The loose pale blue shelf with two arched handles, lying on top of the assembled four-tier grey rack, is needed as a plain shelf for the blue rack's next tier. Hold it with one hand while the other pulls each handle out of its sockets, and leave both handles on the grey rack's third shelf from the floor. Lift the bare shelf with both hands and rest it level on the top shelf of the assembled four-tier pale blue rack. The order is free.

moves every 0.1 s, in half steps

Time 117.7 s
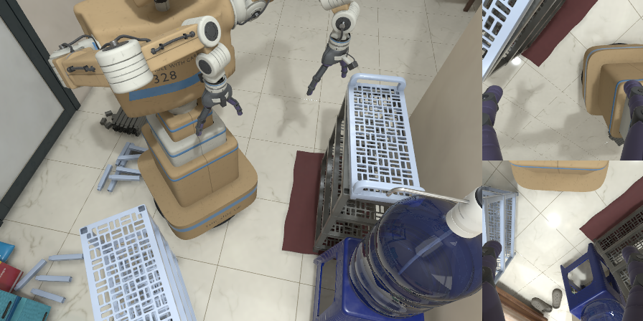C557 R481693412500600500584500554126t500426646i500574647e437613383 L569690451500600500416500446126t500575646i500426647e558598502

R498498500t500501500i500499500 L498496500t500499500i500501500
R498500499501502496500t500512500i500488500 L502494501496492501500t500488500i500512500
R499502494502504491500e488500484 L510492500492478502500i500512500
R498502492502504489500t500510499i500490499 L516492498491470504500t500490500i500511500
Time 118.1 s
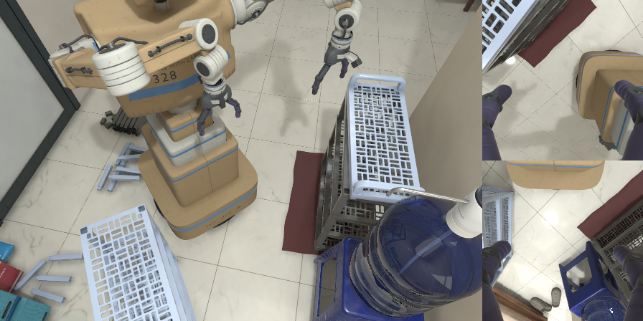C557 R481694412504600501585496553109t500437646i500562647e436614381 L571690451499600496422497437110t500563646i500437647e558599505

R500504492501504487500t500507499i500490499e480498478 L518492500491468504500t500493500i500511500
R500504492503504487500t500506500i500489500 L518490500489466505500t500494500i500511500
R498504492503504487500t500505500i500488500 L518490500489468505500t500495500i500511500
R498504492503504487500t500506500i500488500 L518490500489468505500t500494500i500511500
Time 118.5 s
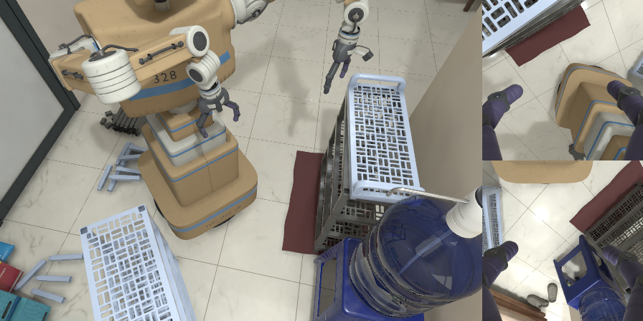C557 R482695410513599503586487550089t500444646i500549647e432614376 L575688451496599487440488421089t500556646i500450647e560603510

R500504492503504487500t500507500i500488500 L516490500491468504500t500493500i500511500
R500504492503506487500t500508500i500495500 L516490500490468502500t500492500i500511500
R500504492503506487500t500508500i500495500 L518492500488468503500t500492500i500512500
R500504492503504487500t500508500i500496500 L518492500489468505500t500492500i500512500
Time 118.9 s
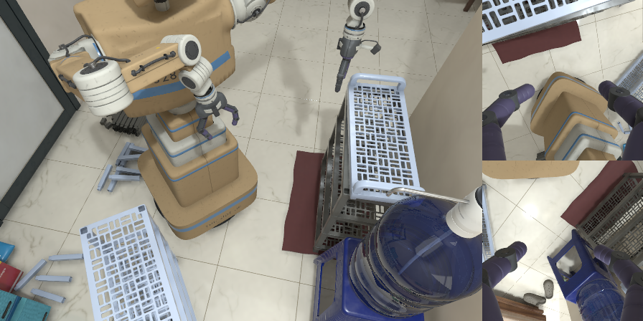C557 R483696408523597504586478546070t500454646i500541647e428617371 L580687450497598478462479410066t500546647i500464647e561607516

R500504492501504487500t500508500 L518492500490468509500t500492500i500512500
R498504490501504487500t500501500i500492499 L516492500490470509500t500493500i500506500
R500504492503504487500t500514498i500475495 L516494500490470509500t500489500i500505500
R500504492503504487500t500507499i500491499 L518494500490468511500t500488500
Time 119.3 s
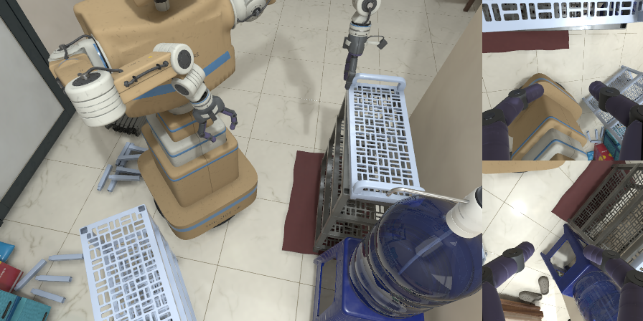C557 R483698406532594505585469543044t500465645i500525644e424620366 L584686450497595470486470406046t500534647i500472647e563612521

R498504492501506487500t500500501i500508501 L518494500490470511500t500499499i500504499
R500504492501506487500t500494501 L519494502488470509500t500491497i500516495
R500504492503504487500 L519494502488470509500t500498499i500502499
R500506492503504487500t500499500 L516494500490470511500t500489498i500511497
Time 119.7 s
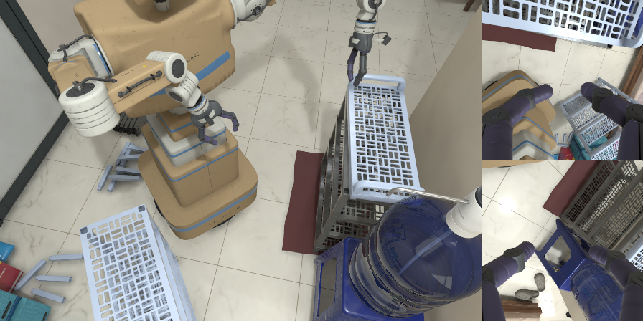C557 R484699404541591505583460539059t500461646i500537646e421623362 L589685450497592461511461408030t500527645i500481645e564617525

R500504490503504487500 L516494500490468511500t500499501i500492502
R500504492503504487500 L516496500490470511500
R500504492501504487500 L516498500489470513500
R500506492501506487500 L516500500489470515500
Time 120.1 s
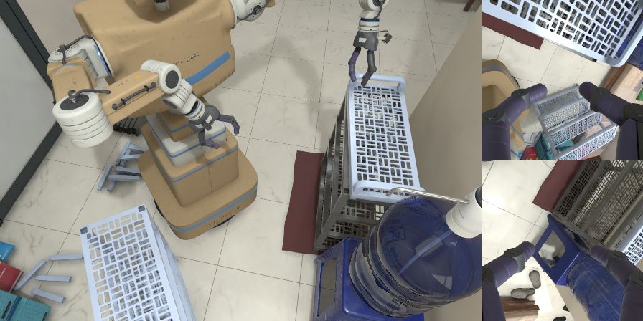C557 R485700402549587506580453536060t500462646i500538646e417627359 L593685449498589454532457416034t500526646i500475646e565623528

R500506492503504487500 L516500500489472515500
R500504492503504487500 L516498500489472515500
R500504492501504487500 L516500500489472515500
R500506492503504487500 L516500500489472515500
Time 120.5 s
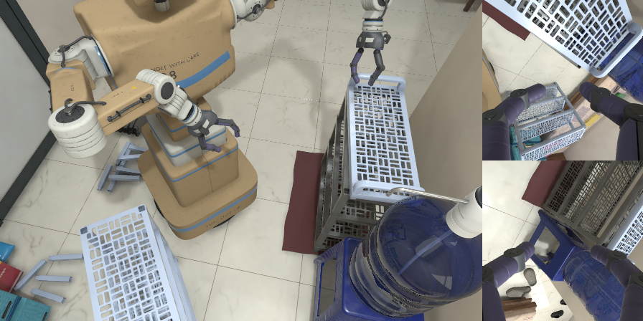C557 R486702400558581505576444532060t500462646i500538646e413632356 L598686449499584445557456431035t500526646i500474646e566630531

R501504494503506487500 L515500501489472515500
R498504492503506487500 L514500499490472517500
R500504492503504485500 L514502499490472517500
R500506492501504487500 L514502497490474517500
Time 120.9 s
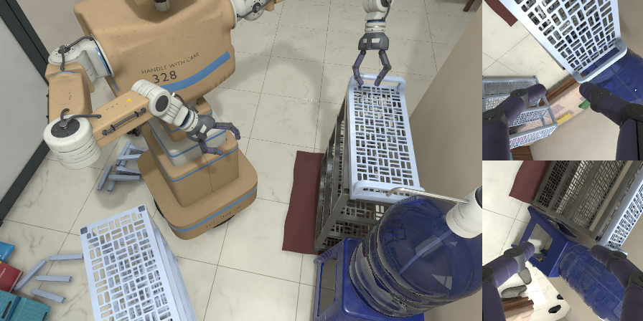C557 R487703398565576505572437528060t500462646i500538646e408639353 L601686448500579439573459446035t500526646i500474646e566638532

R500506492501504487500 L514504497490474519500
R501504494503504487500 L512506497490474521500
R500504492503504487500 L511504495490474521500
R500504492503504487500 L511504495488476519500
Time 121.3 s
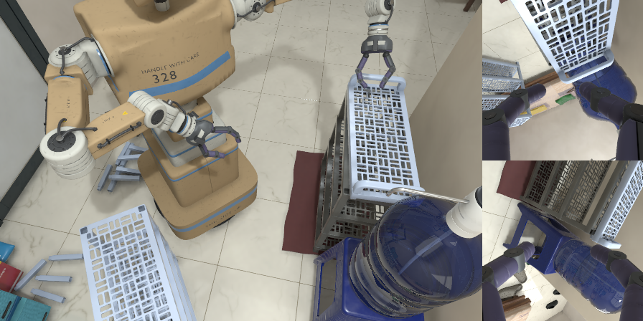C557 R488705396572570504567430525060t500462646i500538646e403646351 L605688447501575433588468465035t500526646i500474646e567644532

R501506494503506485500 L511506495488476519500
R501506494503506485500 L511506493488474521500
R500504492503504487500 L511506493490474521500e498518500
R500504492503504487500 L508506492490476521500
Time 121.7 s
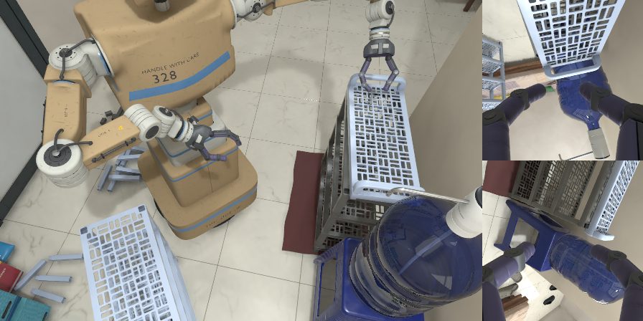C557 R489706394579561503560422520060t500462646i500538646e396655350 L609690445503568427598482487035t500526646i500474646e567651531

R500504492501504485500 L508506492491478523500
R501504494501504485500 L507508488489478525500
R501504494503504487500 L507508486489478525500
R501504494503504487500 L507508486489480523500
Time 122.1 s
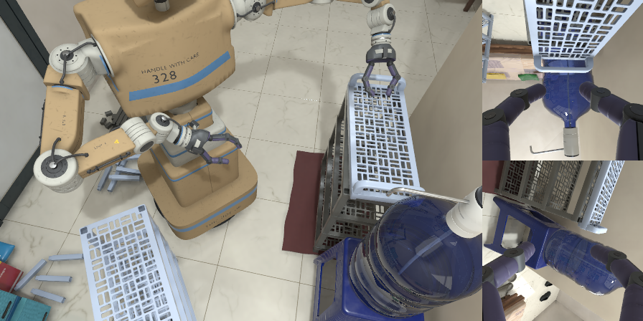C557 R489708392584555501554418518060t500462646i500538646e388666351 L611692442503564423600499502035t500526646i500474646e567654531

R500504492503506485500 L507508486489478523500
R500506492503506485500 L507510484489478525500
R500506492503504487500 L506508482489478525500
R502504491503504487500 L506508482491480525500
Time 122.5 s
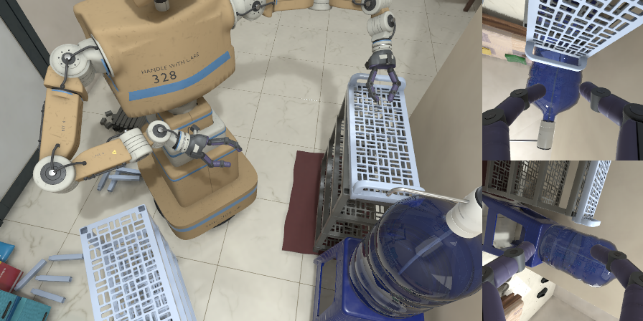C557 R490709390589546499546412514060t500462646i500538646e381676355 L614695437504557418596521519035t500526646i500474646e567659529

R502504491503504485500 L504508481492482527500
R500504492501506485500 L503508477490482527500
R500506492501506485500 L502508473490482527500
R501504494503504485500 L502506473492482527500
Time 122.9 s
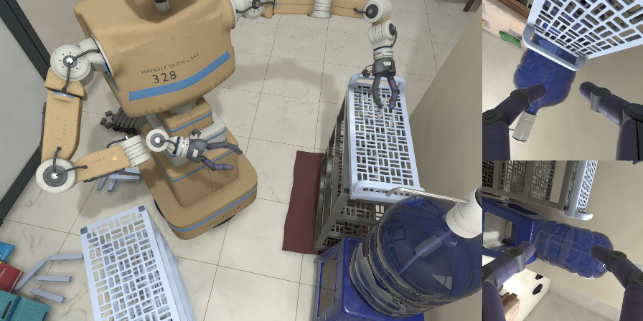C557 R491711388593537497537408511060t500462646i500538646e376684360 L615697432504552415586542529035t500526646i500474646e568664524

R500504492503504487500 L502506473492482528500
R502506491503506487500 L499508471490482529500
R502506491503506485500 L499506469490484527500
R501504494503504485500 L499504467492484528500
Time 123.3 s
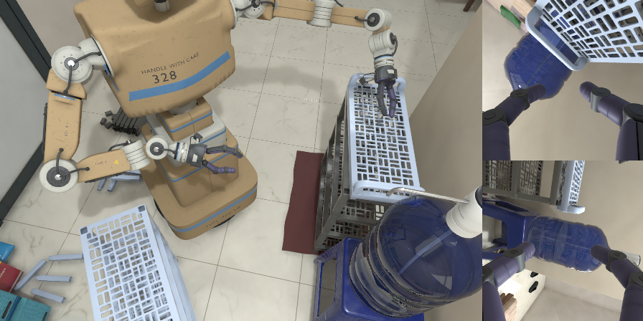C557 R492712386596528494528404507060t500462646i500538646e373689364 L616699425504547412571561536035t500526646i500474646e568669519

R501504494501504487500 L498502466492484528500
R502506491501506487500 L497502462493486530500
R502506491503506487500 L497502460493486530500
R500506492503506487500 L495500460492486528500
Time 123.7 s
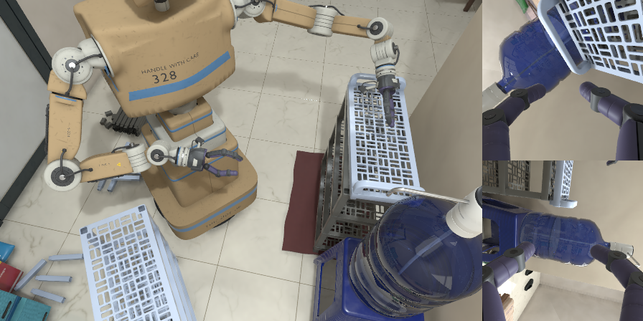C557 R493713384598519491519402504060t500462646i500538646e372694368 L616701416503543410550577539035t500526646i500474646e569673511

R500506492503506487500 L494498458492486528500
R503504493501504485500 L494496456493486530500
R503504493501504485500 L492496455493488530500
R500506492503506487500 L491492453493488530500
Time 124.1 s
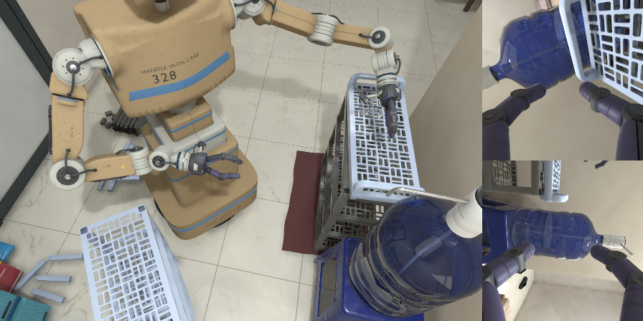C557 R493715382599509488510400502060t500462646i500538646e372698372 L615700406502538408527589537035t500526646i500474646e569676503

R500504492503506487500 L490488449493488532500
R501506494503504487500 L490488449495488532500
R503506493501504487500 L490488449495488530500
R501502496502504491500 L491490463495492522500
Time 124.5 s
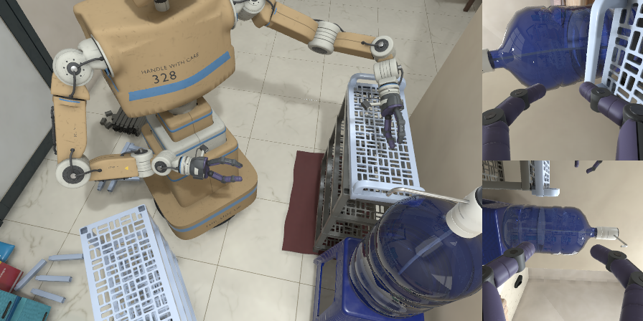C557 R494716381599501485501400500060t500462646i500538646e373701375 L614699396501535406504594535035t500526646i500474646e568677493

R498498499501502496500 L494494485498496511500
hold
R498498500 L496496501
hold
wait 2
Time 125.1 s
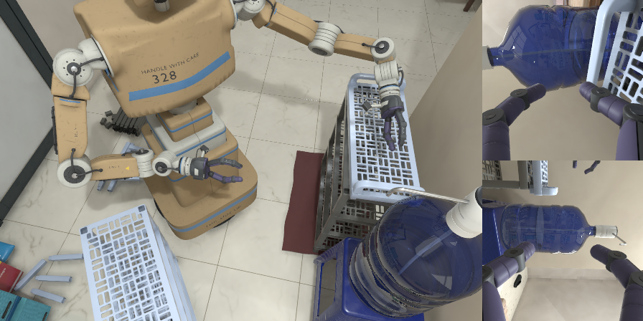C557 R494716380599500484500400500060t500462646i500538646e374702376 L613698394501534406499594534035t500526646i500474646e568676491

R496494501 L495492503
hold
hold
hold
R498500500 L496494501
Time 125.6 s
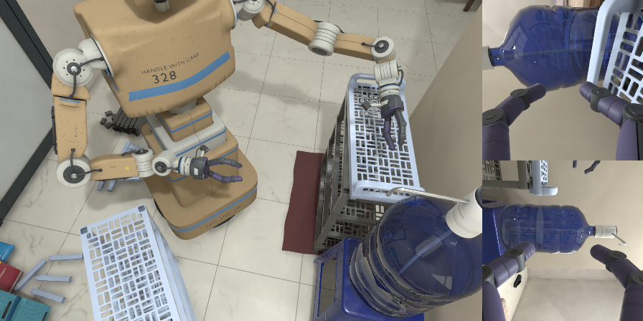C557 R494716380599500484500400500060t500462646i500538646e373702376 L613698394501534406499594534035t500526646i500474646e568677491

R499506502e494516512 Le501506494
R497514503e487534526 L496494501e503514495
R496522501e486546530 L496494501e505520497
R498528500e488550527 Le508522498
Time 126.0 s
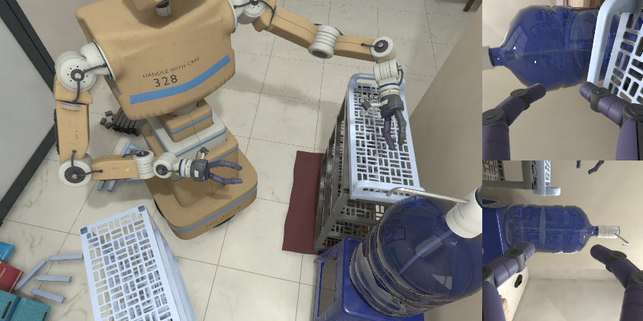C557 R494721380599500484500400500060t500462646i500538646e371708380 L613698394502534406499594534035t500526646i500474646e569680491

R498532500e492552527 Le507524496
R498534500e494554526 Le509526496
R498534500e495554524 Le509526496
R498532500e497550523 Le509524496
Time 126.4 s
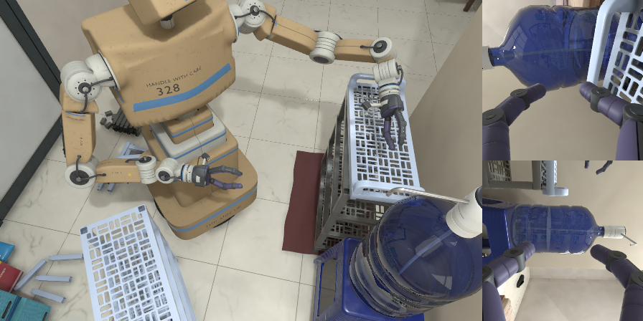C557 R494729380599500484500400500060t500462646i500538646e369720386 L613698394502535406499594535035t500526646i500474646e570685491

R498528500e497546523 Le507520494
R498522500e499538523 L496498501e507518494
R498516500e501530520 Le505512495
R498508500e501522520
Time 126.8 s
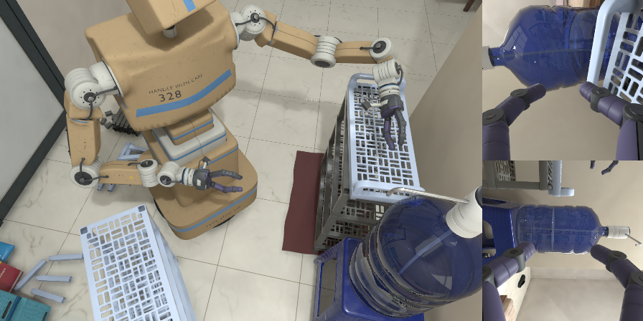C557 R494734380599500484500400500060t500462646i500538646e368729391 L613698394502534406499594534035t500526646i500474646e572690491

Re502512516
hold
hold
hold
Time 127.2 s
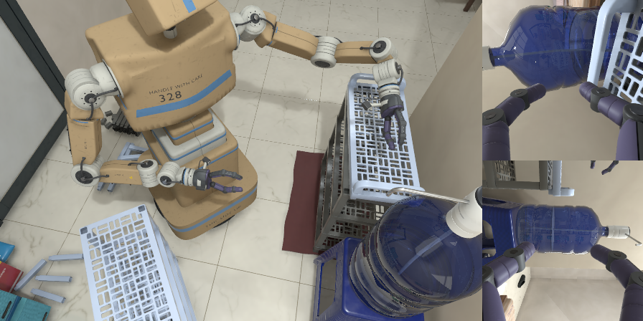C557 R494734380599500484500400500060t500462646i500538646e368730393 L613698394501534406499594534035t500526646i500474646e572690491

L497526488
L498552476
L499562471
L498562472498500499500
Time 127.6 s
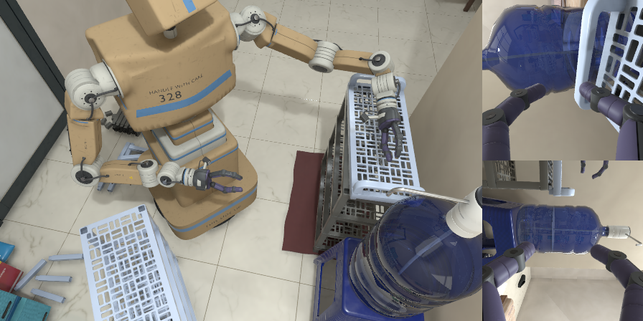C557 R494734380599500484500400500060t500462646i500538646e368730393 L613709389501534406499594534035t500526646i500474646e571692487

L498560472
L498558472
L499544469
L499532467
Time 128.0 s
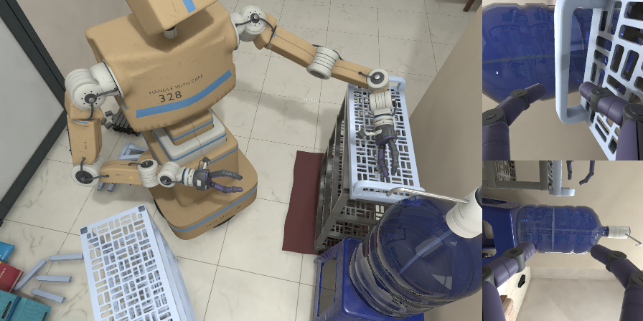C557 R494734380599500484500400500060t500462646i500538646e368730393 L614720383501533406500594533035t500526646i500474646e569694481

L496520464
L497510462
L495506460
L496502464
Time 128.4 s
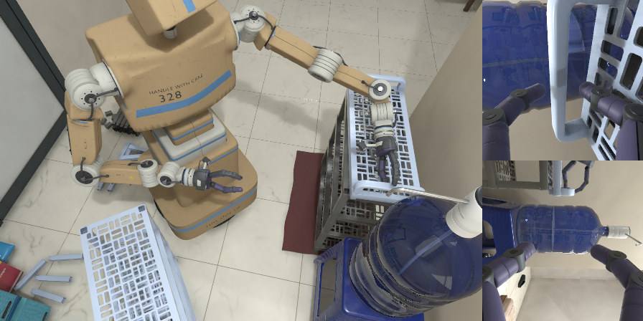C557 R494734380599500484500400500060t500462646i500538646e368730393 L613724375501533406500594533035t500526646i500474646e568688470

L497496480
hold
hold
L497496503
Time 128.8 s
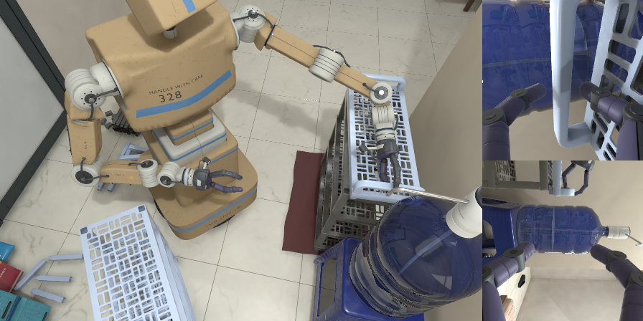C557 R494734380599500484500400500060t500462646i500538646e368730393 L614724372501533406500594533035t500526646i500474646e568683465

hold
hold
L494496501
Lt500496500i500504500
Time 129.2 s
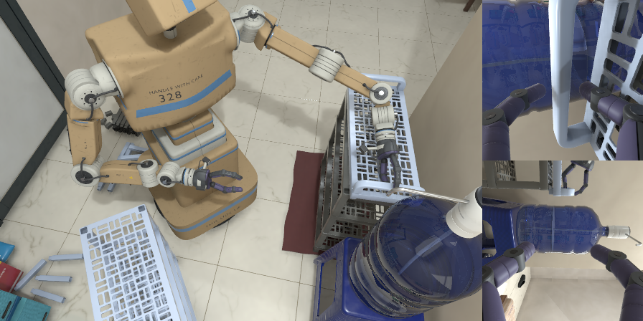C557 R494734380599500484500400500060t500462646i500538646e368730393 L614724372501533406500594533035t500526646i500474646e567683465

hold
Lt500496500i500504500
Lt500496500i500504500
Lt500496500i500504500
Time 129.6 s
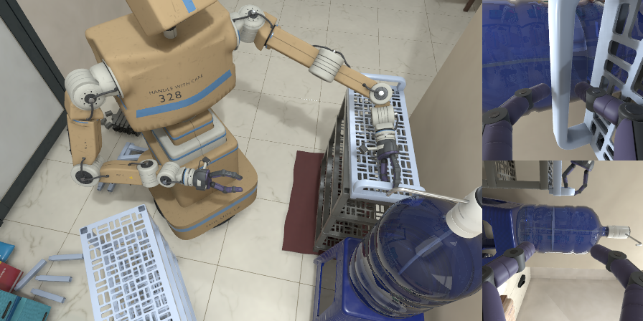C557 R494734380599500484500400500060t500462646i500538646e368730393 L614724372501533406500594533026t500521646i500479646e567683465

Lt500496500i500504500
Lt500496500i500504500
Lt500496500i500504500
Lt500496500i500499500
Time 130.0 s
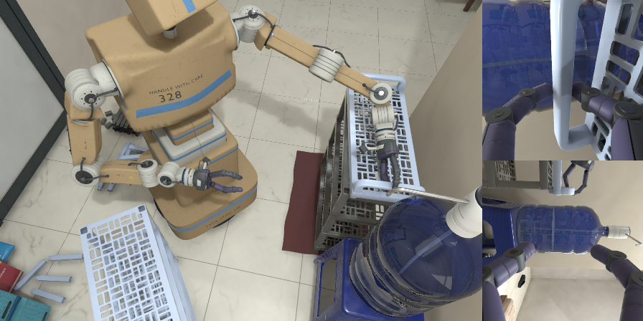C557 R494734380599500484500400500060t500462646i500538646e368730393 L614724372501533406500594533016t500515646i500482647e567683465

Lt500496500
Lt500496501
Lt500496500
Lt500495500
Lt500496498i500506498
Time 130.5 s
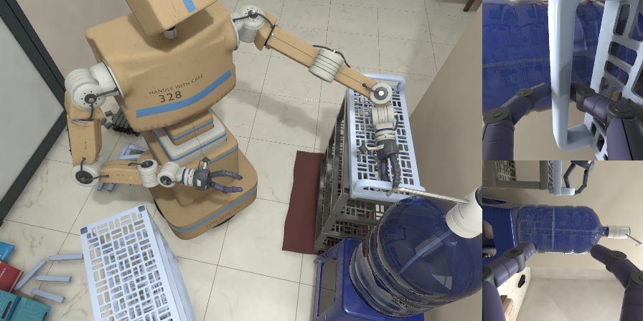C557 R494734380599500484500400500060t500462646i500538646e368730393 L614724372501533406500594533014t500510646i500480647e567683465

Lt500484492i500526489
Lt500473483i500541476
Lt500469479i500544470
Li500543471
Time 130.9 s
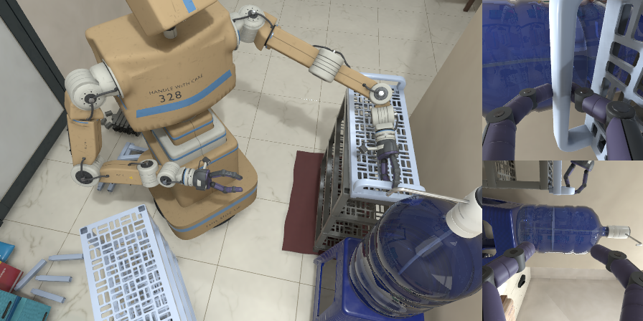C557 R494734380599500484500400500060t500462646i500538646e368730393 L614724372501533406500594533008t500509645i500484645e567683465

L495494503t500469479
hold
hold
hold
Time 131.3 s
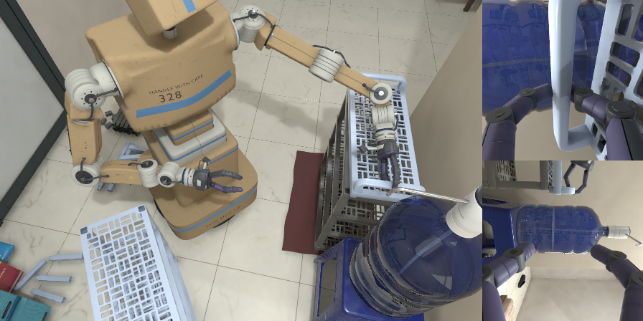C557 R494734380599500484500400500060t500462646i500538646e368730393 L614724372501533406500594533008t500508645i500484645e567683465

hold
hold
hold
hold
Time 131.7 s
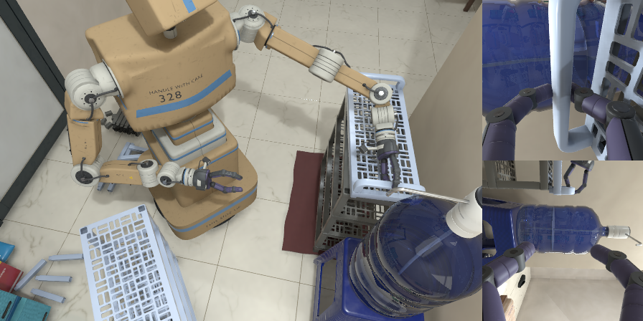C557 R494734380599500484500400500060t500462646i500538646e368730393 L614724372501533406500594533008t500508645i500484645e567683465

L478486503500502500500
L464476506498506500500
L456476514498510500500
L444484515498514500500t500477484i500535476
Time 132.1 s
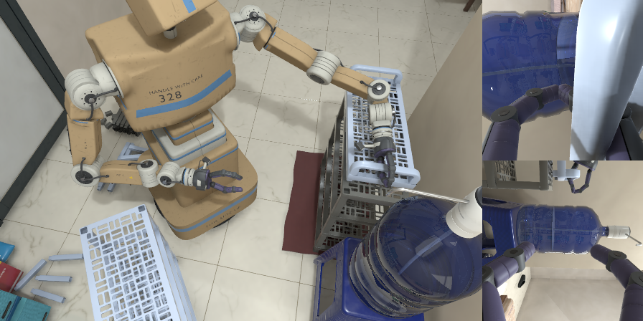C557 R494734380599500484500400500060t500462646i500538646e368730393 L609721373497532405500595532000t500501642i500492642e567692471

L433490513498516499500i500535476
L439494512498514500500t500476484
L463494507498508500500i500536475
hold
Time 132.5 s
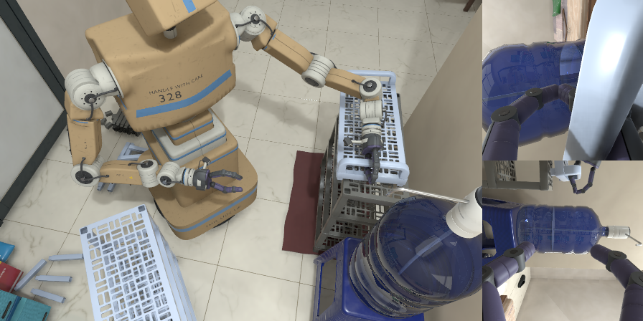C557 R494734380599500484500400500060t500462646i500538646e368730393 L598721375490532406503595531000t500501642i500492643e565700477

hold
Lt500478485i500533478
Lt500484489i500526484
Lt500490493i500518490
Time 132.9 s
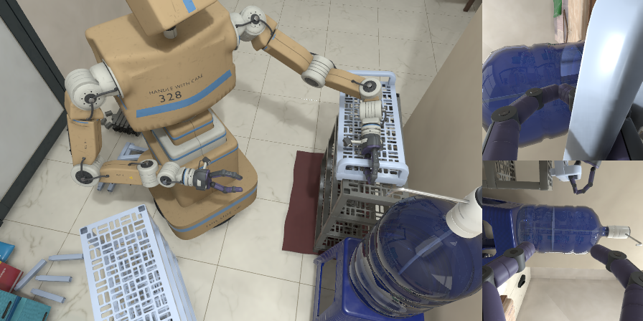C557 R494734380599500484500400500060t500462646i500538646e368730393 L597720375489531406503595531000t500502642i500492643e565700477

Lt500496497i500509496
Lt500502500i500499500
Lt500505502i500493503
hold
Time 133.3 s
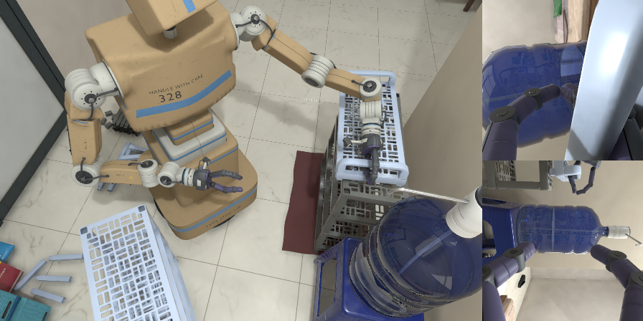C557 R494734380599500484500400500060t500462646i500538646e368730393 L597721375489531406503595531002t500507644i500488644e565700477

Lt500497499i500503499
Lt500483490i500524486
Lt500473482i500538473
Lt500478484i500532477
Lt500485490i500524485
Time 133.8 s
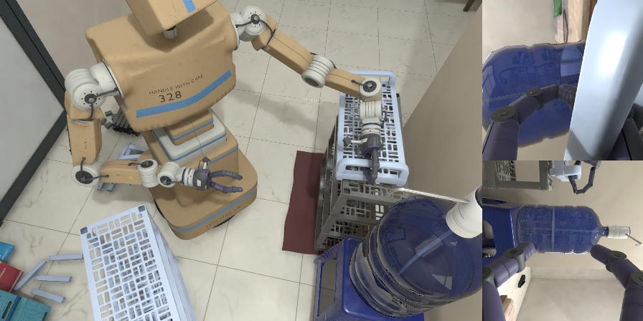C557 R494734380599500484500400500060t500462646i500538646e368730393 L597720375489531406503595531000t500502641i500492642e565700477

Lt500491495i500516492
Lt500498498i500507497
Lt500504501i500497501
Lt500507502i500491503
hold
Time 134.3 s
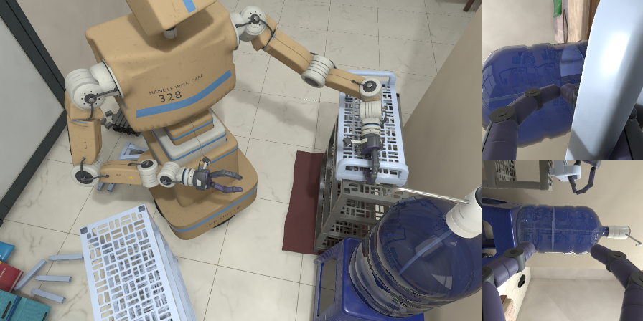C557 R494734380599500484500400500060t500462646i500538646e368730393 L597720375489531406503595531001t500507642i500489643e565700477

Lt500497499i500503499
Lt500482491i500525487
Lt500472482i500539473
hold
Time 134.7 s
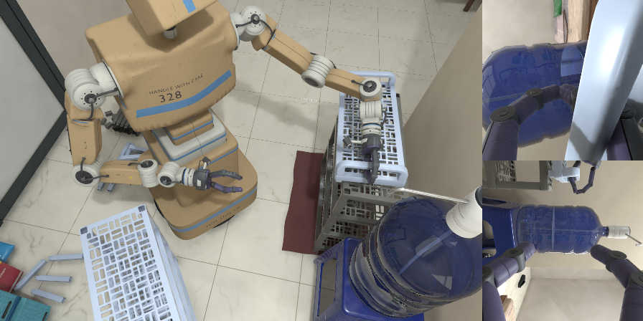C557 R494734380599500484500400500060t500462646i500538646e368730393 L597721375489531406503595531000t500503641i500492642e565700477

Lt500483489i500526483
Lt500489493i500518489
Lt500495497i500510495
Lt500501500i500501500
Lt500508503i500491504
